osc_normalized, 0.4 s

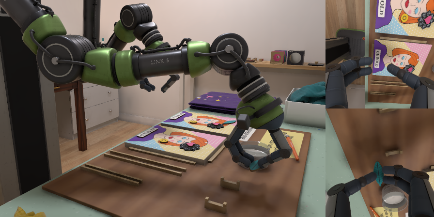R 702 -19 835, 0 0 -100, -100 8 0, 10, tips 0 -15 129, 12 13 131, -12 12 131. L 360 161 926, 0 0 -100, 100 1 0, 29, tips 0 23 129, 12 -22 130, -12 -22 130. Base. Camera 807 -587 1101, -48 84 -25, 87 50 0

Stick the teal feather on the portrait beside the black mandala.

[-0.087, 0.018, 0.045, 0.000, 0.002, -0.202, 1.00, 0.000, 0.007, -0.006, 0.000, -0.006, 0.000, 0.000, 0.000, 0.000, 0.000, 0.000, 0.000, 0.000, 0.000, 0.000, 0.55, 0.000, 0.000, 0.000, 0.000, 0.000, 0.000, 0.000, 0.000, 0.000, 0.000, 0.000, 0.000]
